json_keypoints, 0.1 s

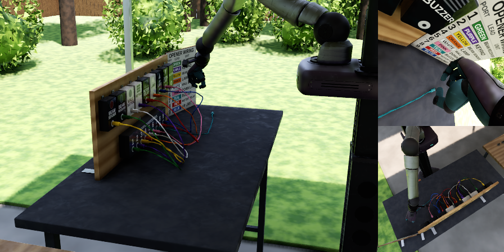R 605 -377 150, -24 -21 -95, 79 -61 -7, 8, tips 18 31 106, 18 63 108, 6 43 74, -10 40 66, -21 39 60. Base. Camera 82 1642 645, 26 -92 -31, -96 -27 0
{"arm": {"points": [634.4, -352.4, 263.8, 594.1, -368.6, 151.0, 615.9, -385.4, 149.0], "thumb": [17.7, 30.6, 106.3], "index": [17.8, 63.1, 107.7], "middle": [6.4, 43.3, 73.7], "ring": [-9.8, 40.4, 65.7], "little": [-21.2, 38.7, 59.5]}, "base": [0.0, 0.0, 0.000]}

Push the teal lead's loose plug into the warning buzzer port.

{"arm": {"points": [624.7, -363.1, 241.9, 584.0, -397.6, 133.5, 608.2, -410.5, 132.0], "thumb": [17.6, 30.4, 105.7], "middle": [6.4, 43.5, 73.9], "ring": [-9.8, 40.4, 65.9], "little": [-20.9, 38.9, 58.6]}}
